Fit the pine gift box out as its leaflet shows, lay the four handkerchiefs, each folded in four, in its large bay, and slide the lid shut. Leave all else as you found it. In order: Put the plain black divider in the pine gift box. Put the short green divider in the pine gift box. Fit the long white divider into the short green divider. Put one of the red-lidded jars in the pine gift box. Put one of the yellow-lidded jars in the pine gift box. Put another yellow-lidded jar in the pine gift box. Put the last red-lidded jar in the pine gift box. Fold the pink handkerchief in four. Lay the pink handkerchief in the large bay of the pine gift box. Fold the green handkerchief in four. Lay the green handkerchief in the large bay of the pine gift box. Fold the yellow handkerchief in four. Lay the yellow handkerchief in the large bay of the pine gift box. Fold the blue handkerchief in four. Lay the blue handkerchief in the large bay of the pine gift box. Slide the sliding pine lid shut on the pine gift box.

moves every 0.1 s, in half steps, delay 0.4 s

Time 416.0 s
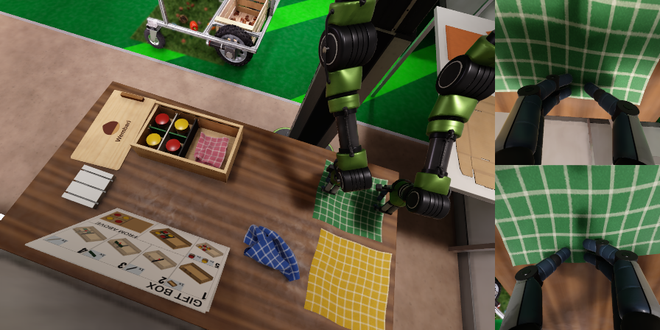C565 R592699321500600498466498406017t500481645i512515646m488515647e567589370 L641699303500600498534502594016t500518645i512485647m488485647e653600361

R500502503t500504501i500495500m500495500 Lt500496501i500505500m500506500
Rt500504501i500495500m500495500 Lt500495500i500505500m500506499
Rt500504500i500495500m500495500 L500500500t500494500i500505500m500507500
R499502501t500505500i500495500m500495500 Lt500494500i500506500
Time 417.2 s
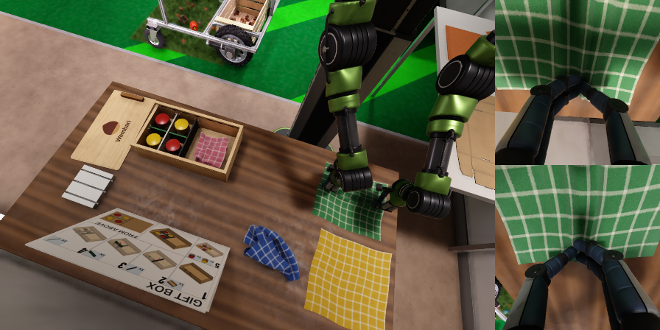C565 R593699321500600498466498406000t500491646i512502647m488504647e567589370 L641699303500600498534502594000t500507646i512496647m488497648e653600361

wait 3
R498498504 L501498501
R498496504 L501496501
R498490504499500501500 L500490503
R498484504 L500482503497502500500
R500476503496500501500 L499476501496502501500
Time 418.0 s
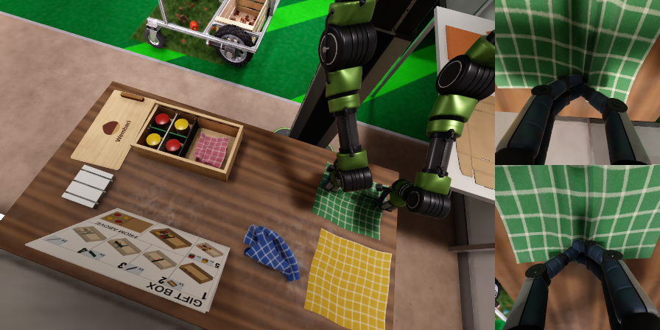C565 R593699320500600498466498406000t500493645i512501646m488503647e567589370 L641699303500600498534502594000t500504645i512498647m488500647e653600361

R500472503496500501500 L500472503
R500470506496500501500 L499470501496500501500
R500468503494500503500 L498470504494500503500
R500464503491500503500 L499468501491500503500t500501501i500497500m500496500
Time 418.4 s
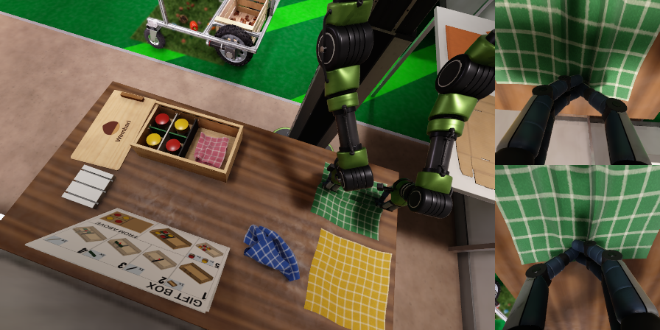C565 R593698321499600497466497406000t500494645i512500646m488503647e566591372 L641697303500600497534503594000t500504645i512499646m488500647e653600362

R499462501489500505500 L499464501489500505500
R499456499483500505500 L499456499481500507500
R499452499477500508500 L497450497477500508500t500498499i500501499m500501499
R497450497473500509500 L497448497473500509500t500499499
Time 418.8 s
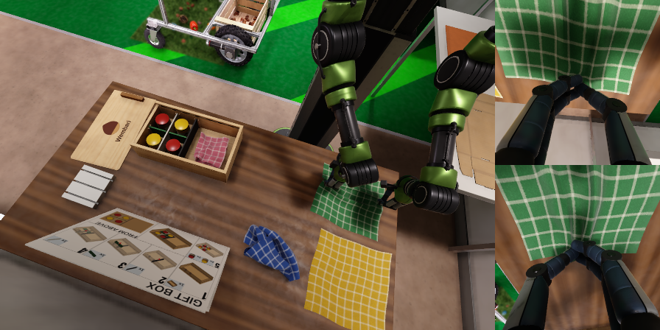C565 R593693321498600495466494406000t500494645i512499646m488503647e565594379 L641692303498600494534506594000t500504645i512499646m488499647e654601366

R497448497473500509500 L497448497473500509500
R493446496473500509500 L494448497473500509500
R492446494476500509500 L492446494476500509500t500498499
R487446493476500509500 L485446493476500509500i500502499m500502499
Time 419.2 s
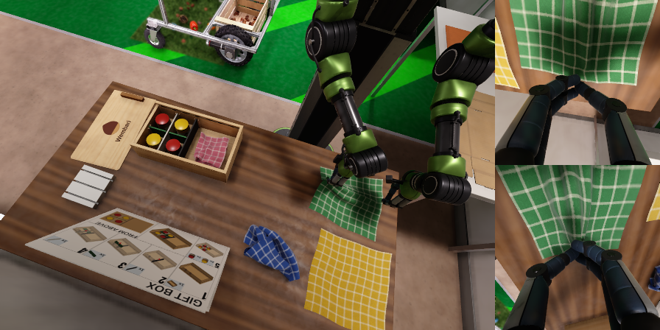C565 R592685320494599485467484407000t500494645i512499646m488503647e563597387 L641685303495599484534516593000t500504645i512496647m488496647e656601374

R483448491477500508500 L480446491477500508500
R476450492477500508500 L475450491477500508500
R470452492480500508500 L470452492480500508500
R458462493484500507500 L458462493484500507500
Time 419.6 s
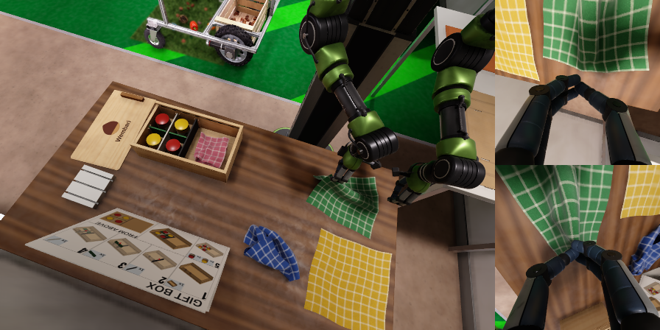C565 R591677319489595470468468411000t500494645i512499646m488503647e560600397 L640677301489595470533532589000t500504645i512496646m488496647e659601384

R445474494 L446474496
R436486494 L436486497
R431494497 L431494497
R428498497 L429498498
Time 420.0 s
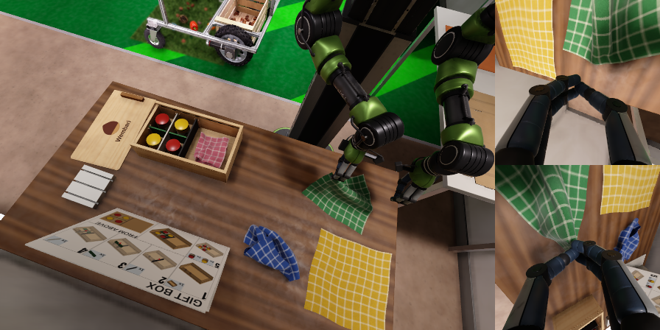C565 R587668317485590459470456415000t500494645i512499646m488503647e558601403 L636668299485590459531544584000t500504645i512496646m488496646e660600390

R428500500 L429500498
R428502500 L428500500
R429500501 L428500500
R429500498 L428500500
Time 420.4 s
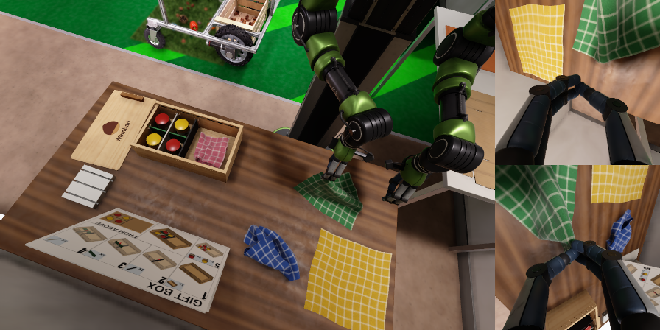C565 R577666315484589457470454416000t500494644i512499646m488503647e555601407 L625666298485589456530546583000t500504645i512496646m488496646e661601388

R429500498 L429502501
R429502498 L428500500
R429502498 L429500498
R429502498 L429500498
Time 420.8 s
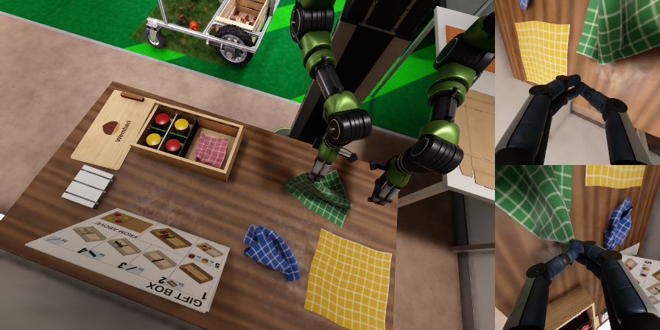C565 R565666315484589457470454416000t500494644i512499646m488503647e554601409 L613666298485589456530546583000t500504645i512496646m488496646e660601382

R428500500 L429500498
R428500500 L429502501
R429500501 L429500501
R431500500 L428500500
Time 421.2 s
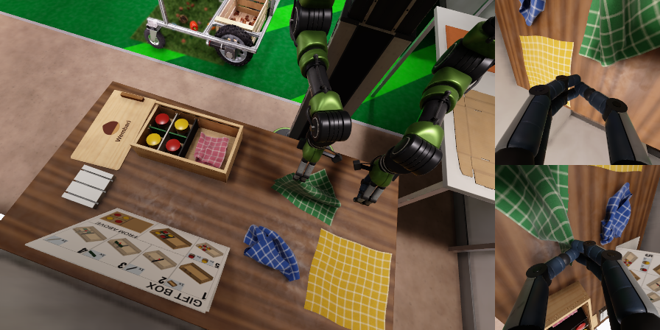C565 R553667314485589457470454416000t500495644i512499646m488503647e553601410 L601667297485589456530546583000t500504645i512496646m488496646e657601376

R429500498 L429500498
R429500498 L429500498
R431500497 L431500500
R436500500 L436500500
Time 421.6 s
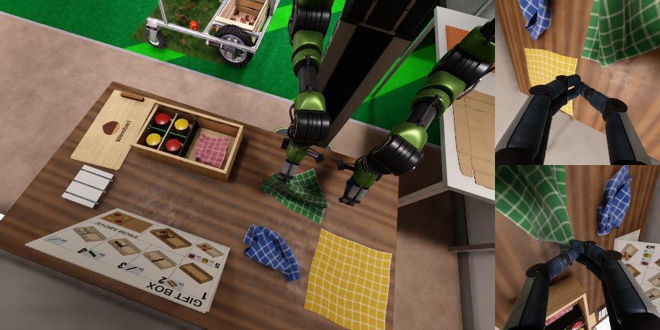C565 R541667314485589457470454416000t500495644i512499646m488503647e553601410 L590667297485589456530546583000t500504645i512496646m488496646e652601371

R445500500 L443500501
R459500500 L458500499
R472498499 L470498501
R484498501
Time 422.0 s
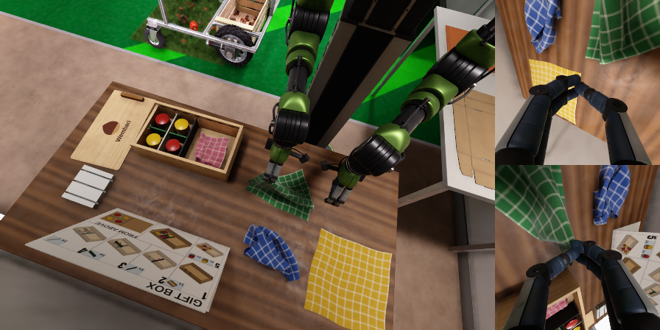C565 R529667314484589457470454417000t500495644i512499646m488503647e552601407 L578667296485589456530546583000t500504645i512496646m488496646e645600365

hold
hold
hold
hold
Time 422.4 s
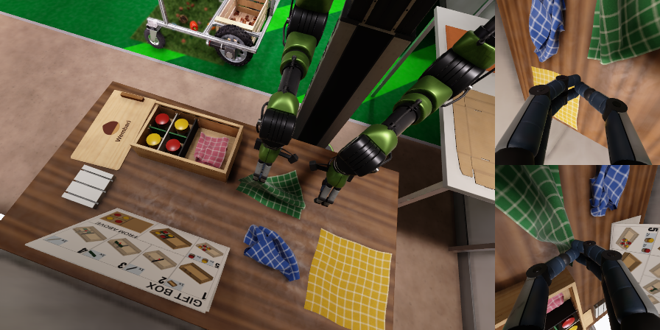C565 R522667313484589457470454417000t500495644i512499646m488503647e551601406 L570667296484589456530546583000t500504645i512496646m488496646e640599362

hold
hold
R503498500 L503500500
hold
R504498502
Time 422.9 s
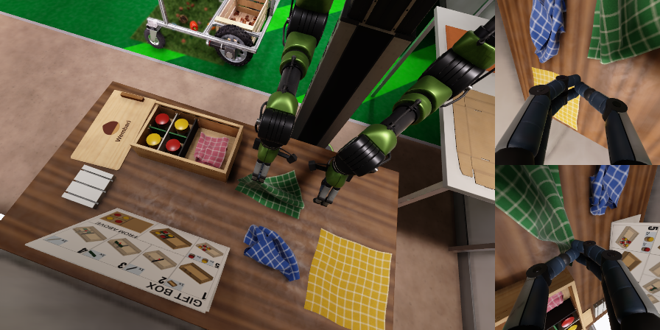C565 R522667313484589457470454417000t500495644i512499646m488503647e550601405 L570667296484589456530546583000t500504645i512496646m488496646e639598361

hold
hold
hold
hold
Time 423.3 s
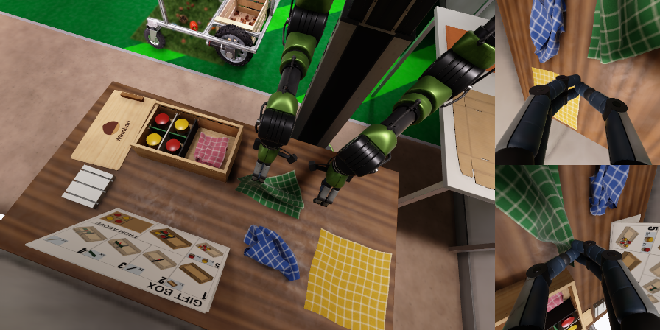C565 R522667313484589457470454417000t500495644i512499646m488503647e550601405 L570667296484589457530546583000t500504645i512496646m488496646e639598361

hold
hold
hold
hold
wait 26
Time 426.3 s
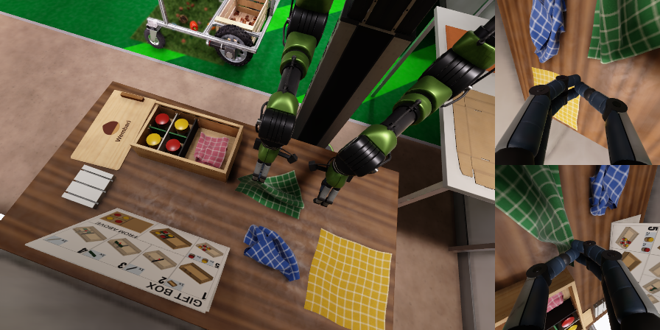C565 R522667313484589457470454417000t500495644i512499646m488503647e551601405 L570667296484589456530546583000t500504645i512496646m488496646e639598361

hold
hold
hold
hold
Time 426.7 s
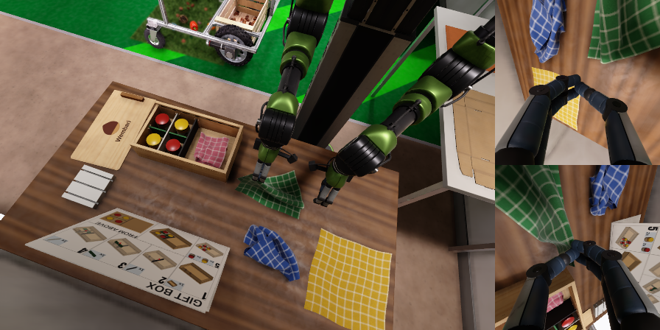C565 R522667313484589457470454417000t500495644i512499646m488502647e551601405 L570667296484589456530546583000t500504645i512496646m488496646e639598361

hold
hold
hold
hold
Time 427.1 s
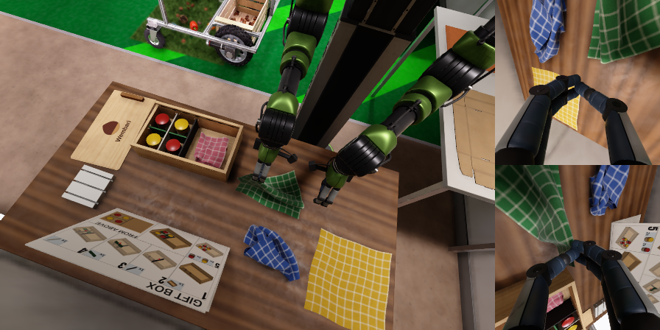C565 R522667313484589457470454417000t500495644i512499646m488502647e551601405 L570667296484589456530546583000t500504645i512496646m488496646e639598361

hold
hold
hold
hold
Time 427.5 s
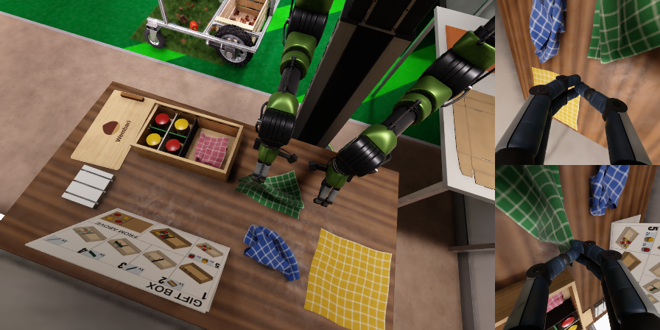C565 R522667313484589457470454417000t500495644i512499646m488502647e551601405 L570667296484589456530546583000t500504645i512496646m488496646e639598361

hold
hold
hold
hold
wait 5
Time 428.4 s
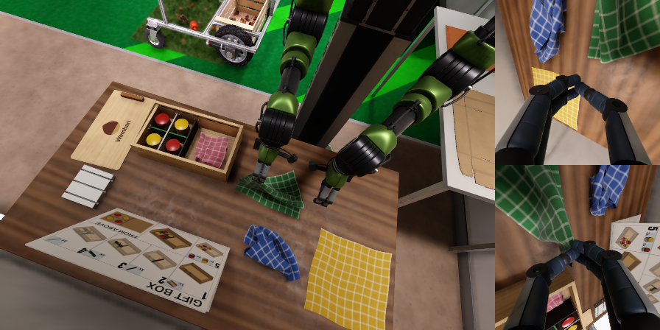C565 R522667313484589457470454417000t500495644i512499646m488502647e551601405 L570667296484589456530546583000t500504645i512496646m488496646e639598361

hold
hold
hold
hold
hold
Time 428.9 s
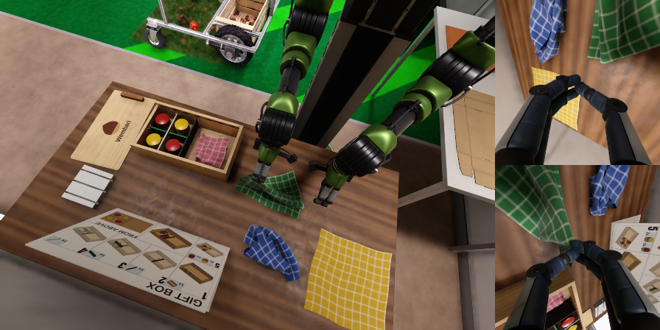C565 R522667313484589457470454417000t500495644i512500646m488501646e551601405 L570667296484589456530546583000t500504645i512496646m488496646e639598361

Rt500505498i500499498m500498498
hold
Rt500506498i500497498m500497498
Rt500507497m500495497
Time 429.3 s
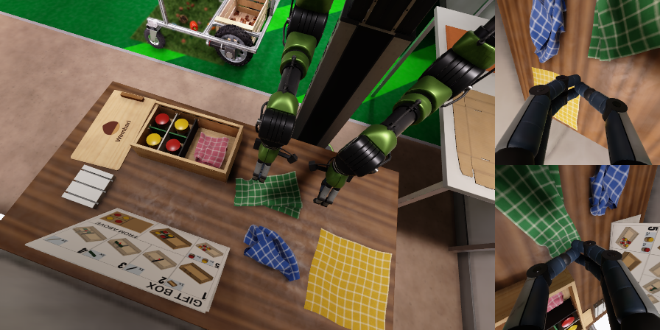C565 R522667313484589457470454417000t500495644i512500646m488500646e551601405 L570667296484589456530546583000t500504645i512496646m488496646e639598361

Rt500501500i500499500m500499499
Ri500499500m500500499
Rt500499500i500500499
Ri500500499m500499500
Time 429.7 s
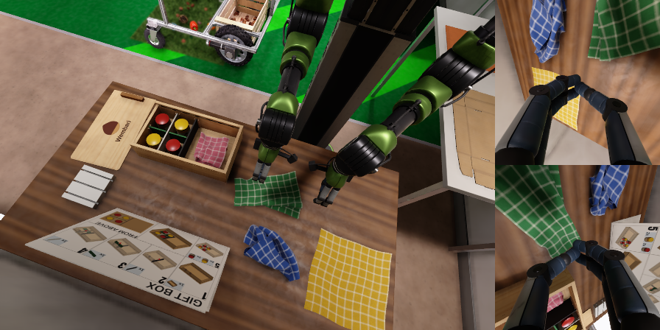C565 R522667313484589457470454417000t500495644i512502646m488503646e551601405 L570667296484589456530546583000t500504645i512496646m488496646e639598361

Rt500501500
Rt500501500
Ri500499500
Rm500498499
hold
hold
hold
Rm500499499
hold
hold
Rm500498499
hold
hold
hold
hold
hold
hold
hold
hold
hold
Rt500501499
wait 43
R500500500 L501502507t500499500i500501500m500501500
R499500501 L498506513503496500500t500509501i500492501m500492501
R496502501 L495514524507492499500t500521502i500480501m500480501
R494504503501500499500 L491520531513488499500t500525501i500481500m500475500
R493506501 L488528542517484498500t500519500i500480500
R491508503 L486534549521482496500
R490508501501500499500 L485538553524480496500
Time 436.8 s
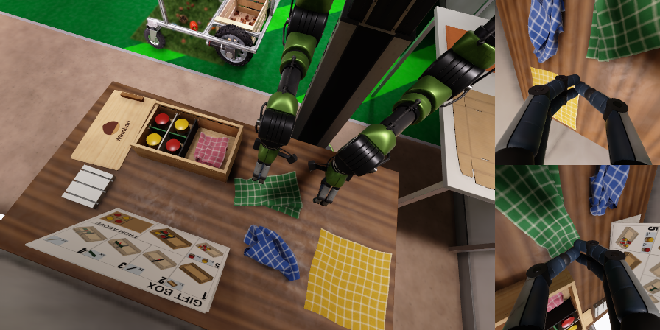C565 R522667313484589457470454417000t500495644i512503646m488503646e550601405 L570668297485589457529546584000t500508645i512493647m488493647e639598361

R489508503504500499500 L483538555524480496500
R490508501 L484538556523480498500
R490508501 L486538555523480498500
R491506503503500500500 L485538551521480499500
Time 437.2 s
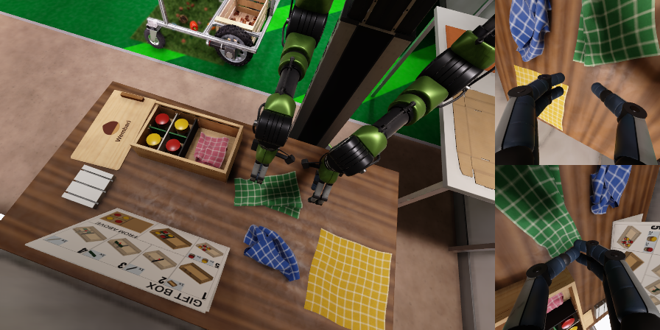C565 R520669313485589457470455416000t500495644i512503646m488503646e550601404 L568673304490593465522537590042t500530646i512472647m488471647e637598360

R491506503 L485538545520482498500
R493506501504500499500 L486536538516486499500
R493506501 L488532528513490499500
R494504503503500497500 L491532525510494499500
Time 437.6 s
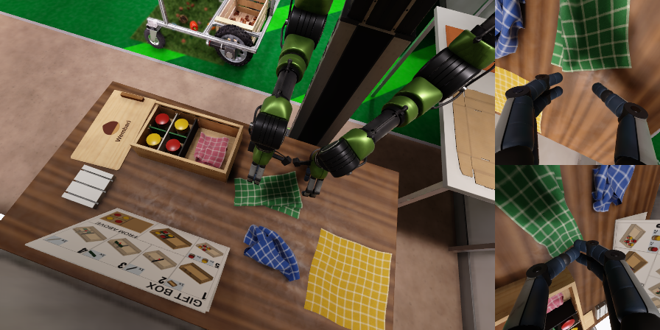C565 R518670313485590459469456415000t500495644i512503646m488503646e549601403 L565680313495597476512524596044t500531646i512470647m488470647e633597359

R494504503 L490532521508494500500
R496504501503500500500 L491532522508494500500
R496504501503500500500 L488532522508494500500
R496504501504500499500 L488532520507494499500
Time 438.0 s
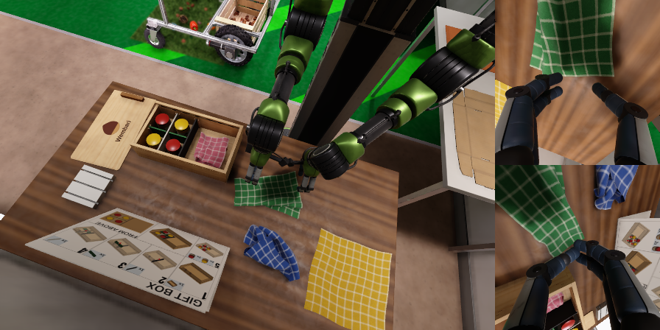C565 R517672314486591461469458414000t500495644i512503646m488503646e549600401 L563686319498599485504515599044t500531646i512470647m488470647e629595357

R494504503 L488532520507494499500
R494504503 L490528518507494499500
R496502501503500500500 L491524517506494500500
L494518514
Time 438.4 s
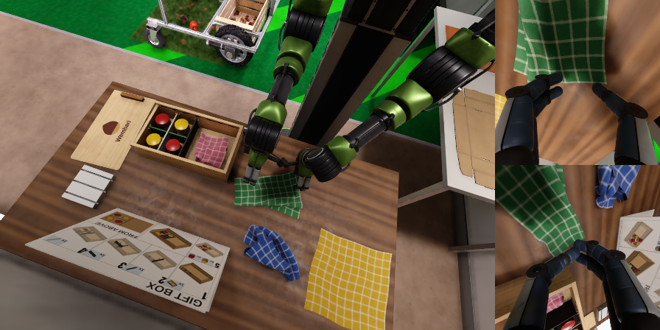C565 R516672314487592462469460414000t500495644i512503646m488503646e548600400 L561692323499599490501510599044t500531646i512470647m488470647e624593354

R499500501 L498512510503496500500
hold
L501502504
hold
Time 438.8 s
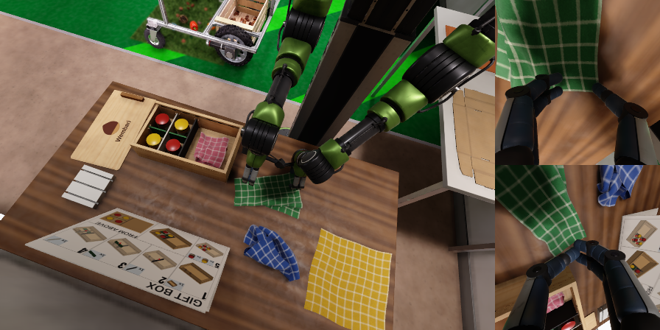C565 R515673314487592464469461413000t500495644i512503646m488503646e547600399 L559697326500600493498507600044t500531646i512470647m488470647e618589350

hold
hold
hold
hold
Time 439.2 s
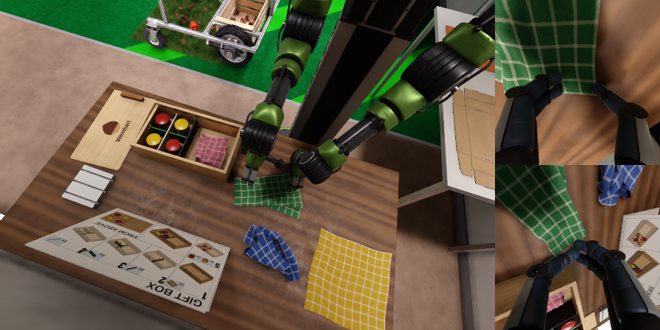C565 R514674314487592464469462413000t500495644i512503646m488503646e547600398 L558698326501600494496506600044t500531646i512470647m488470647e615587349

L501500501
hold
L503502500
L504502502
L504502502
L503502503
hold
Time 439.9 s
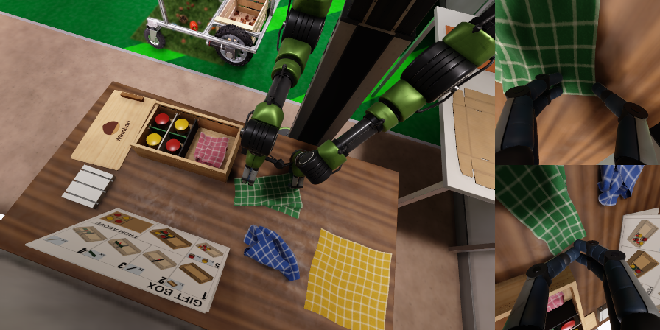C565 R514674314487592464469462413000t500495644i512503646m488503646e547600398 L558698326500600494496506600044t500531646i512470647m488470647e615587349

L503502506
L504500510t500501500
L504500516
L507500521
